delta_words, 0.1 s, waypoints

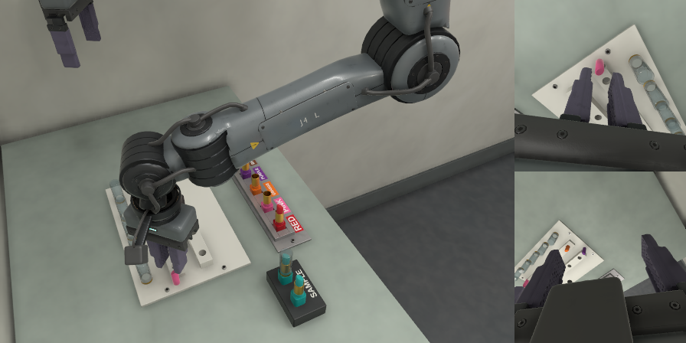R -340 404 781, 0 100 0, 11 0 99, 94. L -148 596 427, -1 100 0, -94 -1 34, 22. Base. Camera 668, -1 69 73, 100 1 0

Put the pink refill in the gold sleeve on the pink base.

R right 0 L right 1 tipaway 0 B500500500
